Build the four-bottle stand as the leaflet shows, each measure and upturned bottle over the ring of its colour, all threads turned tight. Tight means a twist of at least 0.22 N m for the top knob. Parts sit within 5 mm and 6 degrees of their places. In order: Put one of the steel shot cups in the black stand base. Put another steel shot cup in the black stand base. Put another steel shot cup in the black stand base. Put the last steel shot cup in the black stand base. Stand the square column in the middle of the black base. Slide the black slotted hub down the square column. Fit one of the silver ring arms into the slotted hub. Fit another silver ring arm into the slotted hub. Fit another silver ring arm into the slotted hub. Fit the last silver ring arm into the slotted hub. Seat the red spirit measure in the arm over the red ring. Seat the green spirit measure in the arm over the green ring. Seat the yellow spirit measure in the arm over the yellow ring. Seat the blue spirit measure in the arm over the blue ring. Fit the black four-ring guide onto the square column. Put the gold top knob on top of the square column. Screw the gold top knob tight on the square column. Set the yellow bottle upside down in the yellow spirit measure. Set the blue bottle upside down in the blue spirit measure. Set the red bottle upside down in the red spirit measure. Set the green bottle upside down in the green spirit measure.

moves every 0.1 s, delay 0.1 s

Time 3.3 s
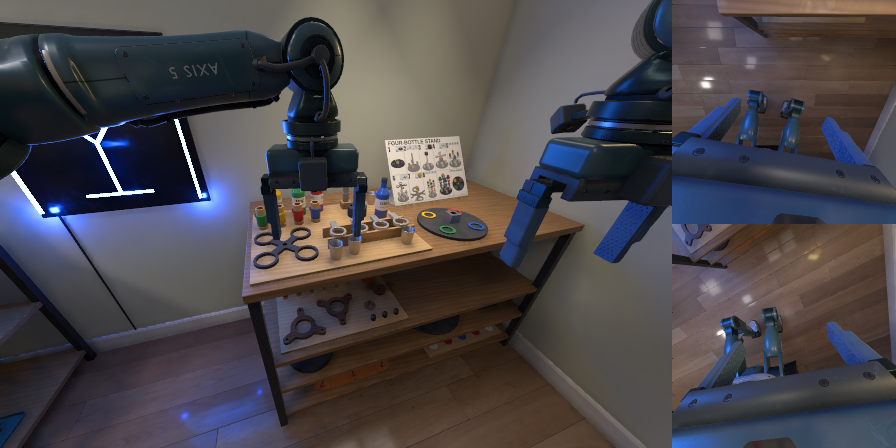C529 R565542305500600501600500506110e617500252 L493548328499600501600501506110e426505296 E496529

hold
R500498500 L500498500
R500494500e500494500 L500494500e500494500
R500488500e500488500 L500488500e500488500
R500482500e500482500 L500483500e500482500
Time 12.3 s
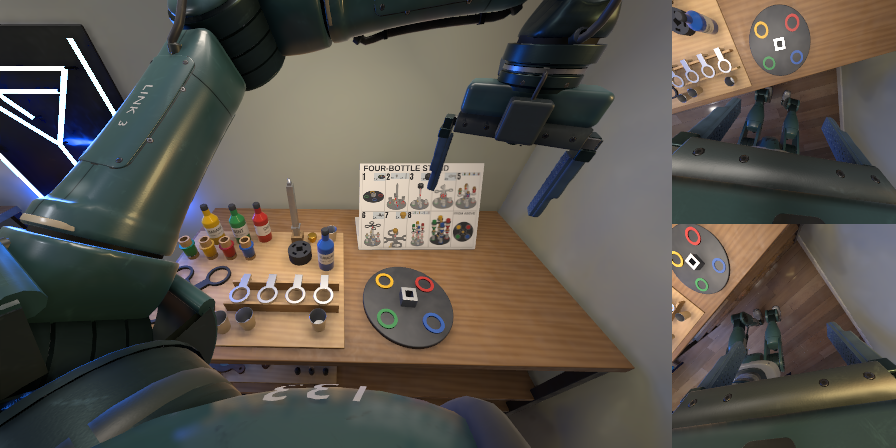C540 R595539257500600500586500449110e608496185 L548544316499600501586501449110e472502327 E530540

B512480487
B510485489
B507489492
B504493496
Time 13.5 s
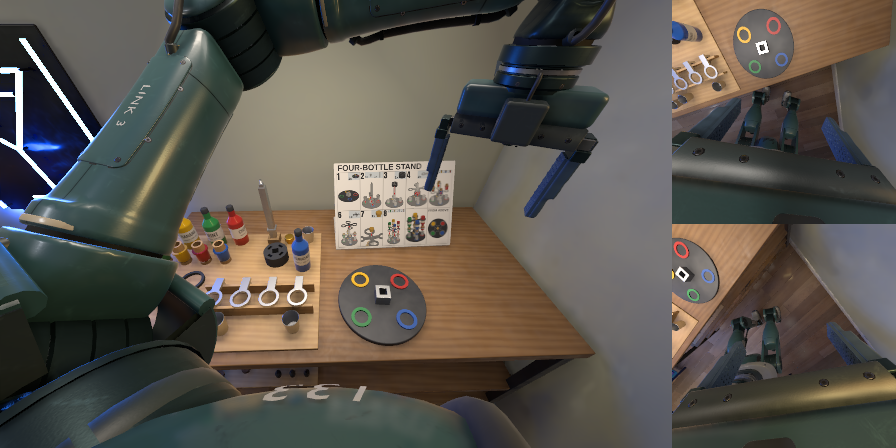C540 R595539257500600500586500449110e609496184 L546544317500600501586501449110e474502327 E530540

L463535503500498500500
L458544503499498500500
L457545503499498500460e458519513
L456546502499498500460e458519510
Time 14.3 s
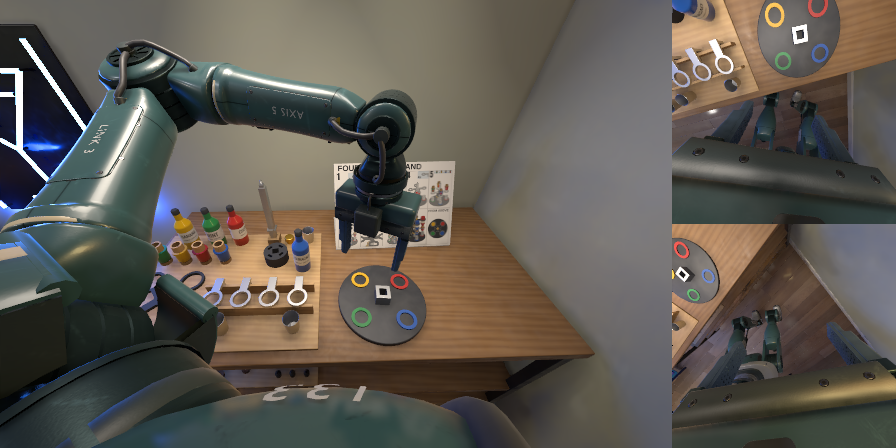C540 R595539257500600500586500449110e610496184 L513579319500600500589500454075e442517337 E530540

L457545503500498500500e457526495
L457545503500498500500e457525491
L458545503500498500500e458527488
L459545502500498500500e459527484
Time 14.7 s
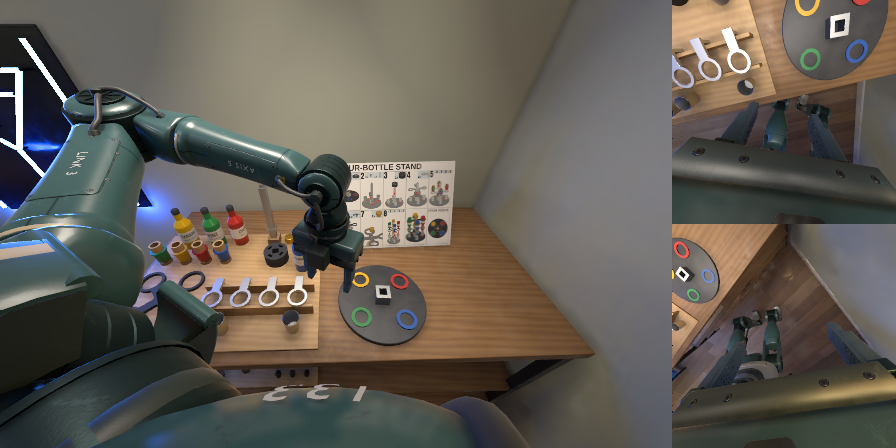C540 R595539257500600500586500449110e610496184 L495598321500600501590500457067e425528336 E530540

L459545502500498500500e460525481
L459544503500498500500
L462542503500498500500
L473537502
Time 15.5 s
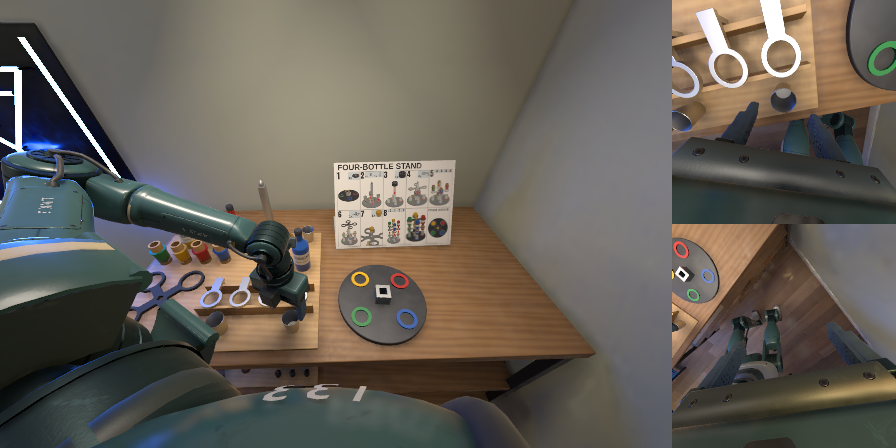C540 R595538257500600500586500449110e609496184 L472626323500600500591500460067e402544323 E530540

hold
L500508501
L500517503
L499523503
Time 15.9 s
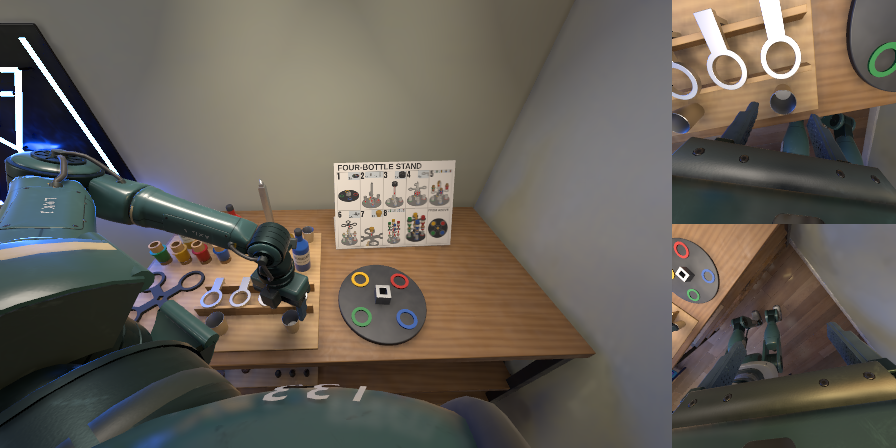C540 R595538257500600500586500449110e609496184 L472628323500600500592500460067e402544324 E530540

L500526501
L500524500500499500500
L500518500500499500468
L500510500
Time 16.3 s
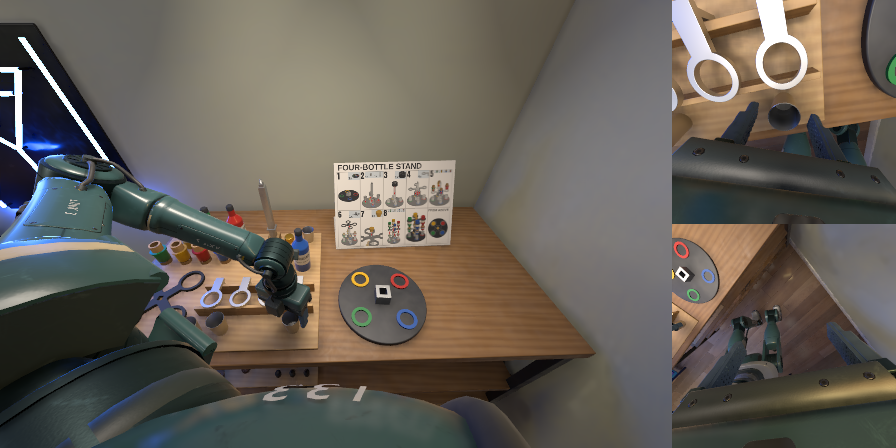C540 R595538257500600500586500449110e609496184 L472638324500600500592500460067e406547326 E530540

hold
hold
hold
hold
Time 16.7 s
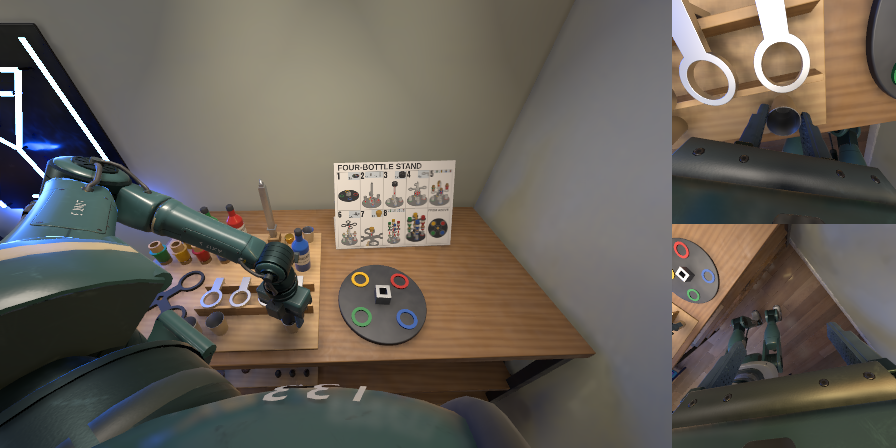C540 R595538257500600500586500449110e609496184 L472640324500600500592500460041e407548327 E530540

L500497500
L500487500500500500493
L503475501500501500504
L511465506
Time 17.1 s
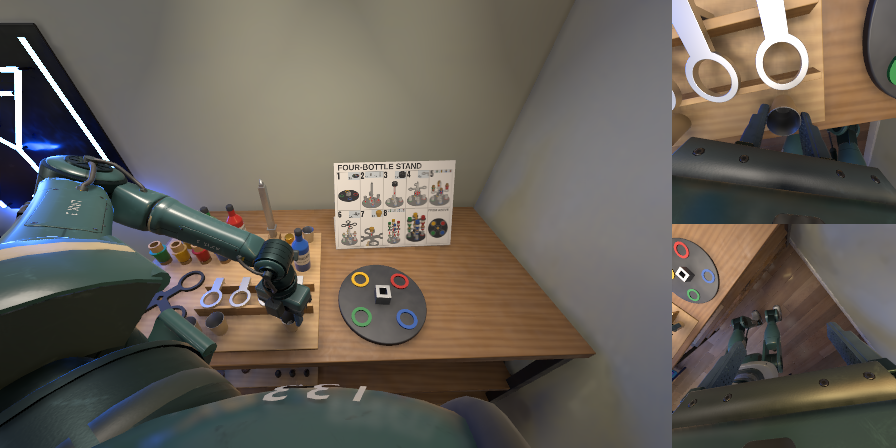C540 R595538257500600500586500449110e609496184 L472636323500600500592500460040e406547326 E530540

L521462510500502500500
L536471516500502500500
L547484522500503501500
L554493525500503501500
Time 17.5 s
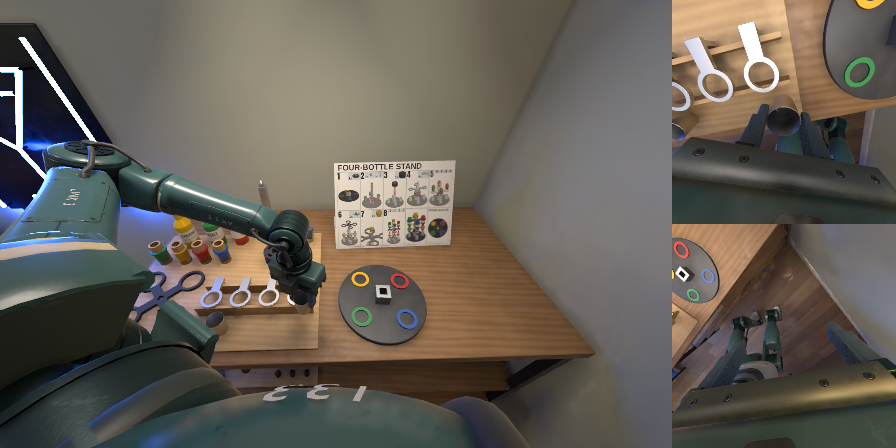C540 R595538257501600500586500449110e609496184 L483623329500600500591500458040e410543330 E530540

L557497526500504500500
L557499525500504499500
L556498525501504499500
L556498526501503499500
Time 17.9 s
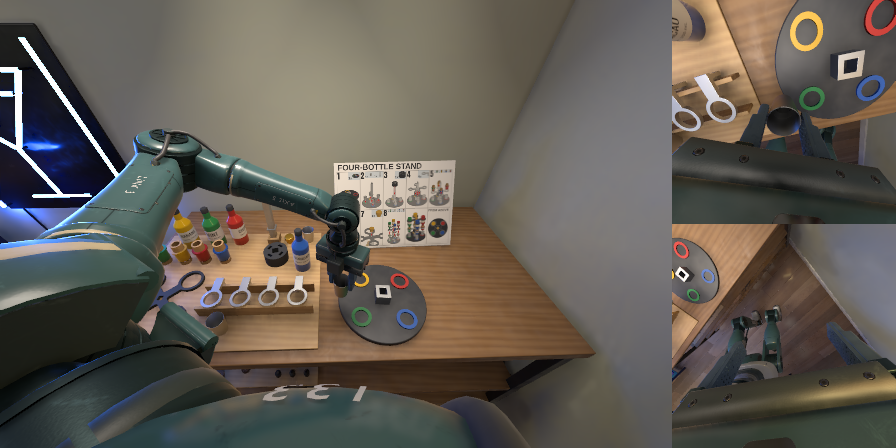C540 R595538257501600500586500449110e609496184 L507622339499600499588500453040e433542340 E530540

L557498526501503499500
L557498527501504499500e556502502
L557498527501504500500
L557501527501504500500
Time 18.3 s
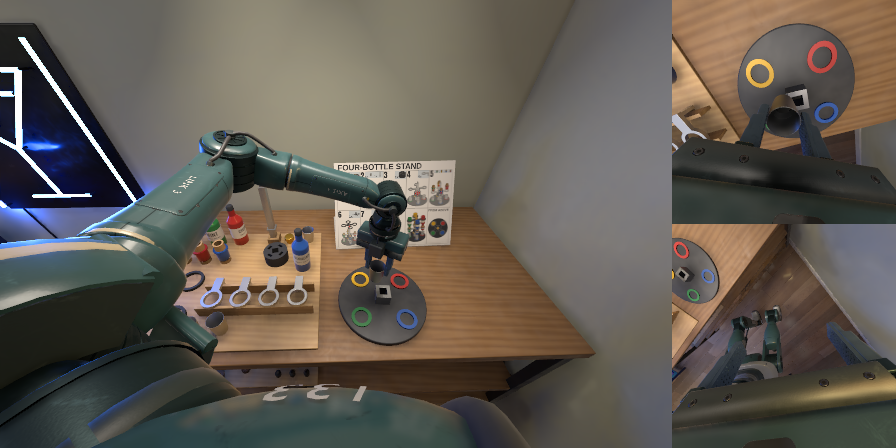C540 R595538257501600500586500449110e609496184 L531621349500600500586500449040e456544343 E530540

L551507524501503499500
L533520516501502499500
L513531508
L501530503
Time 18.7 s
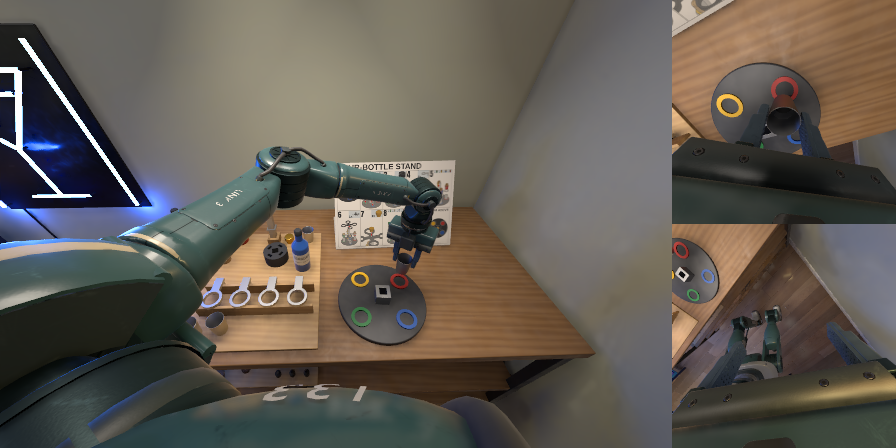C540 R595538257500600500586500449110e609496184 L548626357500600499584500445040e478549339 E530540

L499520502
L500509501
L500504500
hold
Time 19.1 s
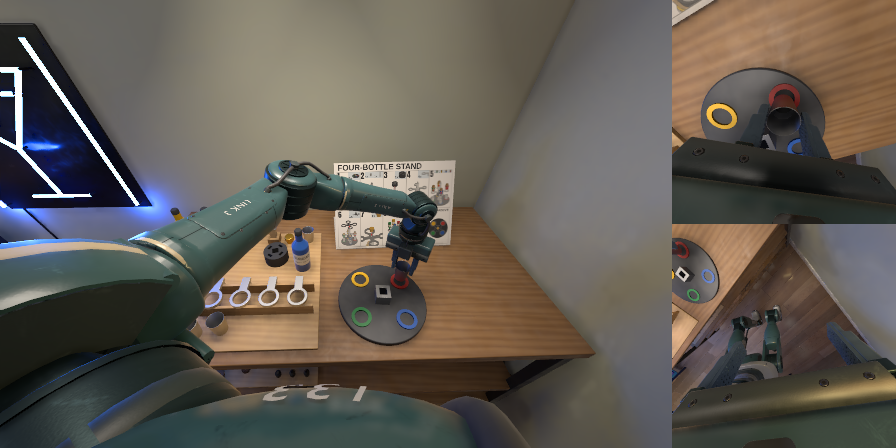C540 R595538257500600500586500449110e609496184 L549633357500600500584500445040e480554337 E530540

L499500500
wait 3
L499499501
hold
hold
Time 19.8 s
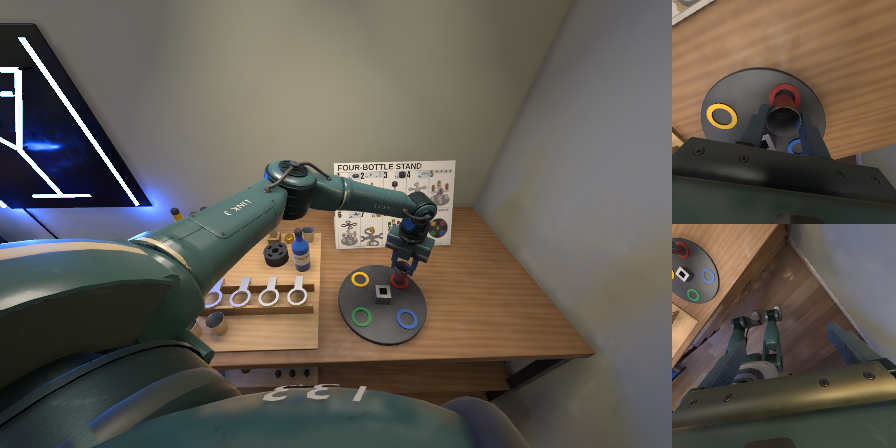C540 R595538257500600500586500449110e609496184 L548633357500600500584500445040e480554337 E530540

hold
L501508499
L503515499
L502516499
L501512500500500500519
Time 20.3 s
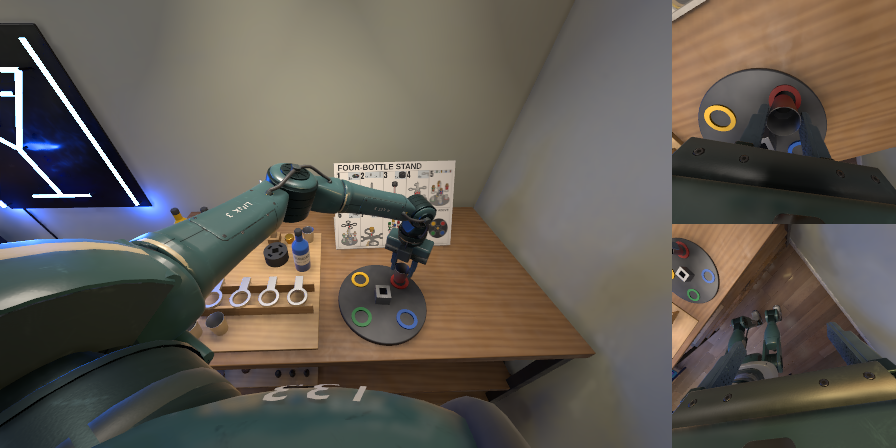C540 R595538257500600500586500449110e609496184 L549636357500600500584500445040e481556337 E530540

L500507500
hold
hold
L500498500
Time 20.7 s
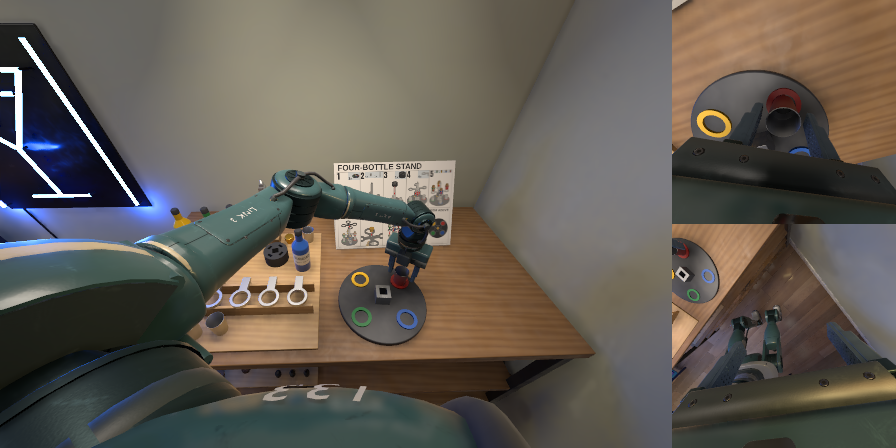C540 R595538257500600500586500449110e609496184 L549639357500600500584500445059e482558336 E530540

L500486500
L496474502501499500500
L480472513502492499500
L461479525502484498506
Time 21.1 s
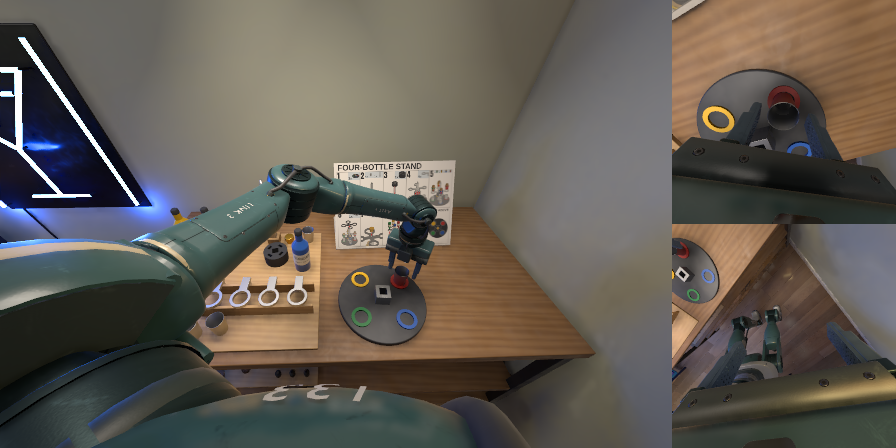C540 R595538257500600500586500449110e609496184 L548634357500600500584500446059e480555337 E530540

L449488533503479498500
L446493534504478499500
L445495535504478499500e456489505
L445495536504478499500
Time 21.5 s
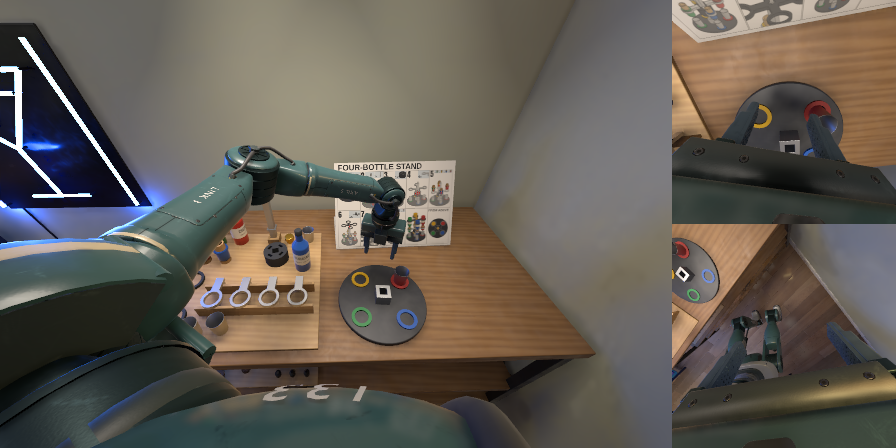C540 R595538257500600500586500449110e609496184 L530628369502600506595500470065e462549342 E530540

L444495536504478500500
L444495535504478500500
L444495535505477500500
L443495536505477501500
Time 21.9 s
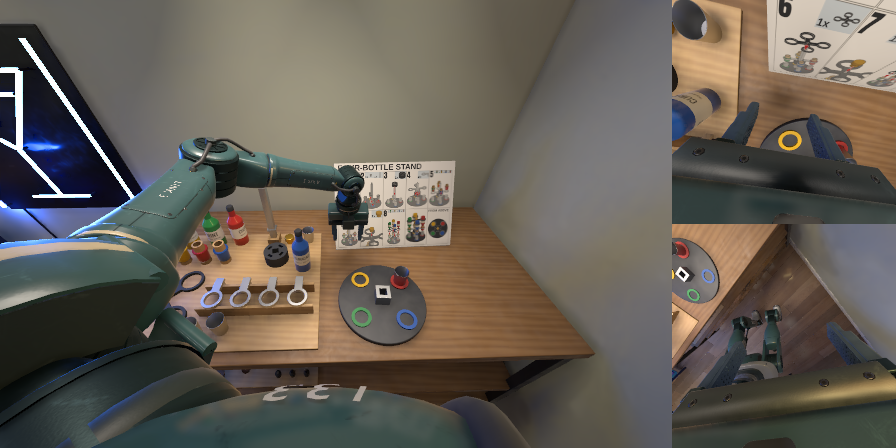C540 R595539257500600500586500449110e609496184 L506626385500599512600500502065e445546342 E530540

L443495536504478501500
L447497534504480501500
L461504526503485502500
L476510517502491502500
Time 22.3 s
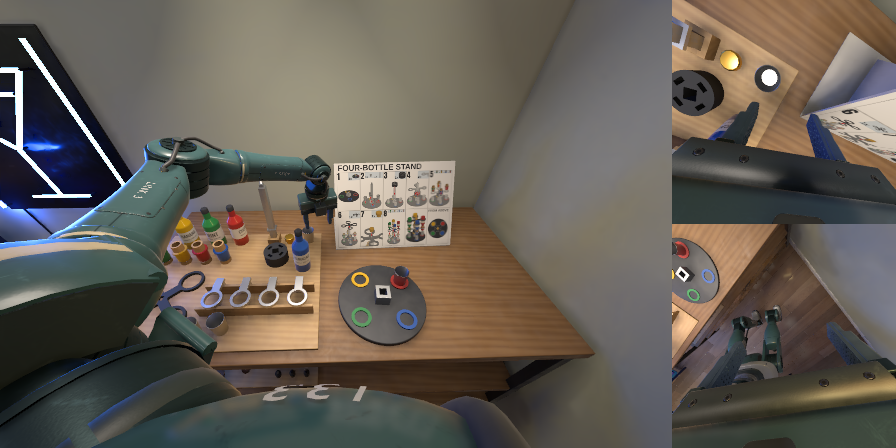C540 R595539257500600500586500449110e610496184 L483624399495598518594499533065e434546340 E530540

L490509508501496501500
hold
hold
hold
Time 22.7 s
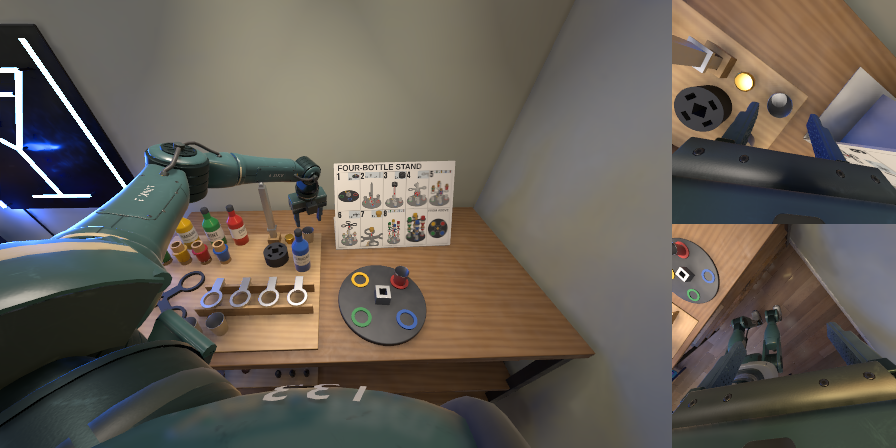C540 R595539257500600500586500449110e609496184 L476627404491598519591500541065e434548340 E530540

hold
hold
L501501500
hold
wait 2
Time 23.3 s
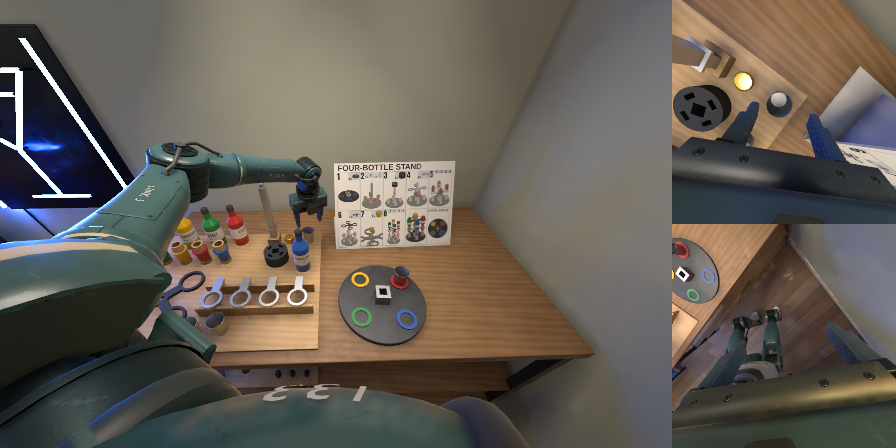C540 R595539257500600500586500449110e609496184 L477627404491598519591500541065e434548340 E530540

L497507498
L495516497
L495524499
L496525503
L498523504e510508501
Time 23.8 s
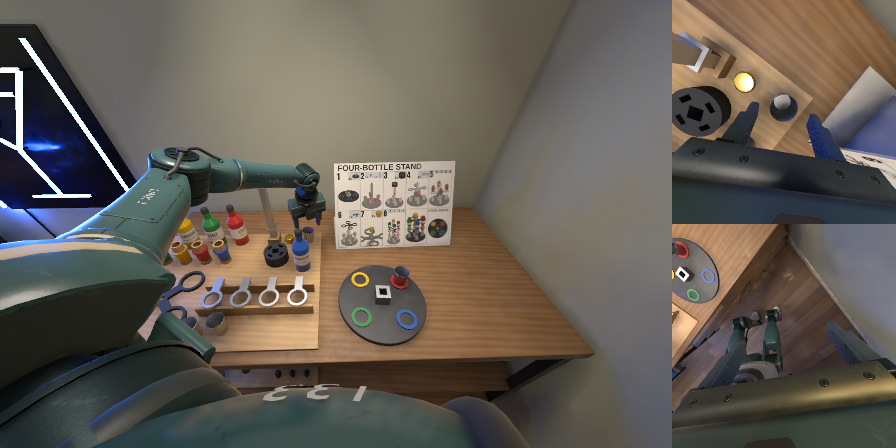C540 R595539257500600500586500449110e610496184 L475632403491598519591500541065e434550340 E530540

L499517503500500500469e508507501
L500509502e504505500
Le500503499
hold
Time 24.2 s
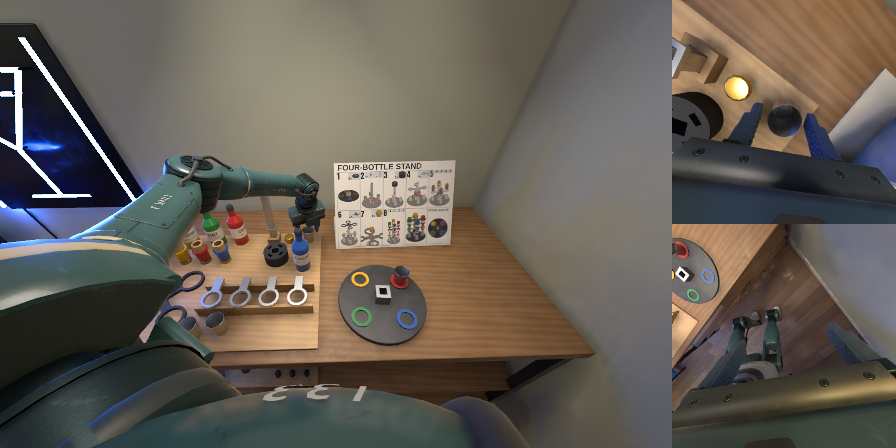C540 R595538257500600500586500449110e609496184 L474640404491598519591500541052e437553340 E530540

hold
hold
L500498500
L500487500500500500493
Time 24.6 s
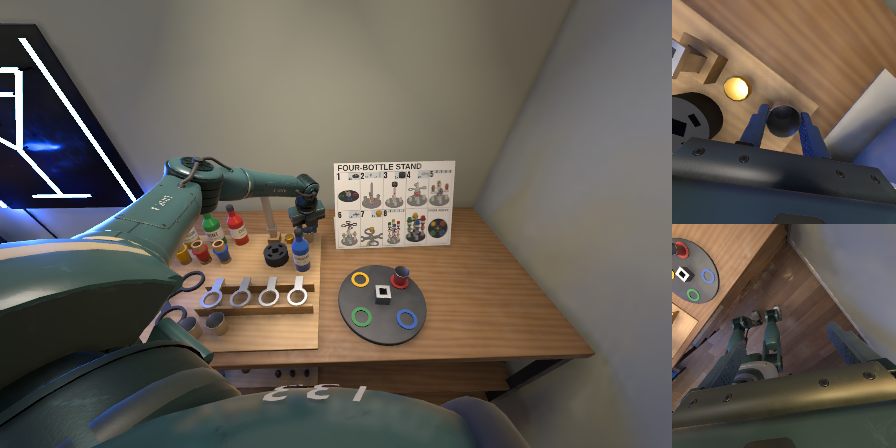C540 R595539257500600500586500449110e609496184 L474640404491598519591500541041e437554340 E530540

L501474499500500500504
L503462494
L506457487
L513460476500502500500
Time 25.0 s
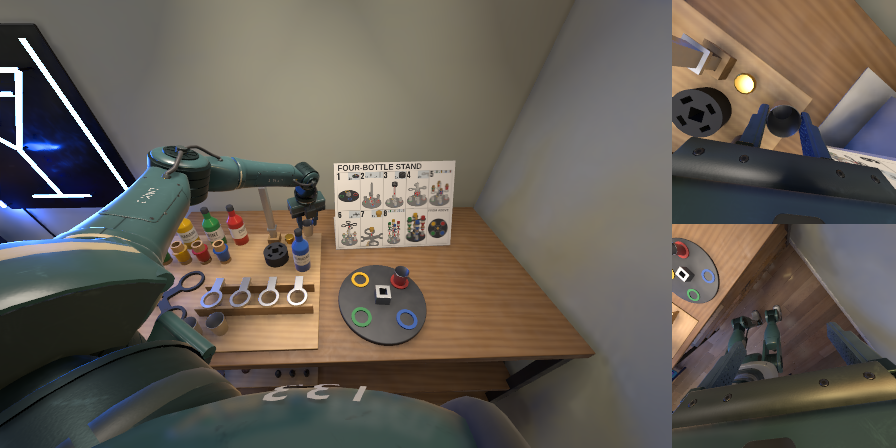C540 R595539257500600500586500449110e609496184 L475628403491598519591500541041e434549340 E530540

L520469465500503500500e486480495
L526484454499503500500e492485497
L529497447499503500500
L531507444499503500500
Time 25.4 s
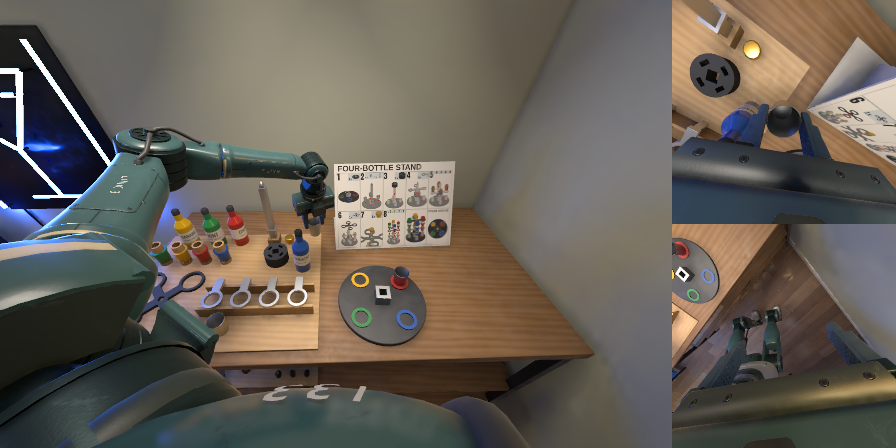C540 R595539257500600500586500449110e610496184 L484618387492598520593500538041e428541339 E530540

L531509445499504500500
L531512444499504500500
L531511445499504500500
L530511445499503500500
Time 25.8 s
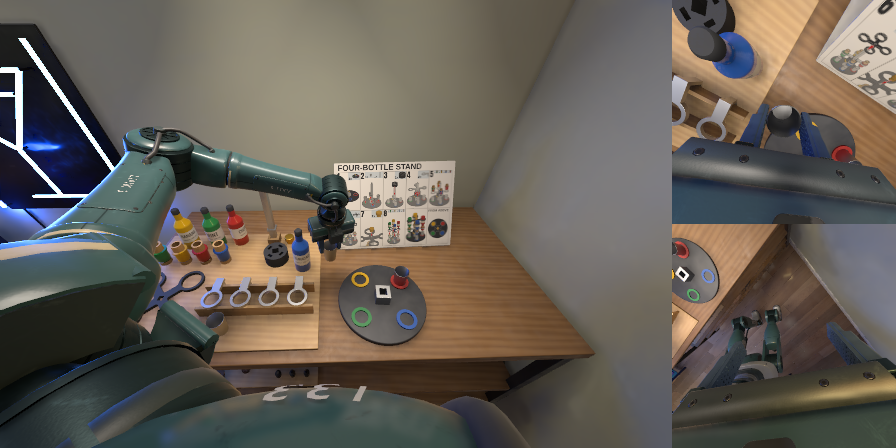C540 R595539257500600500586500449110e609496184 L497621364493598520595500533041e431541339 E530540

L530511445499503500500e530504506
L531511444499504500500
L529512447500504500500
L524514457500503500500
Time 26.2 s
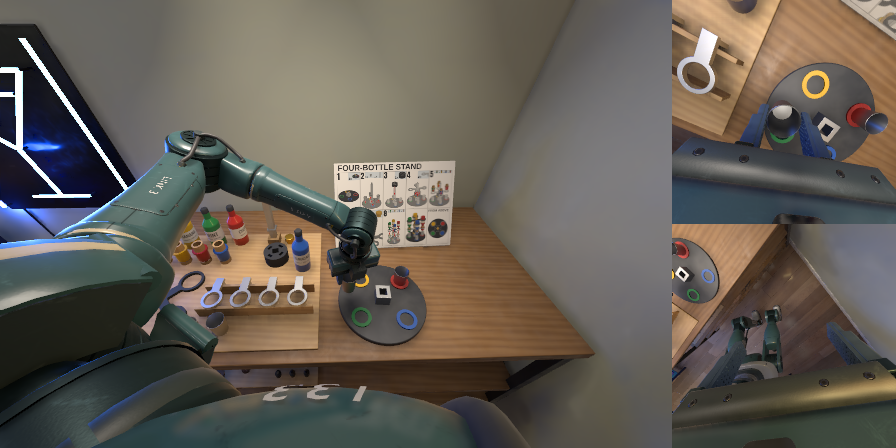C540 R595539257500600500586500449110e609496184 L510626341494598520596500528041e443543342 E530540

L518516468
L510516483499501500500
L503515494
L500509500
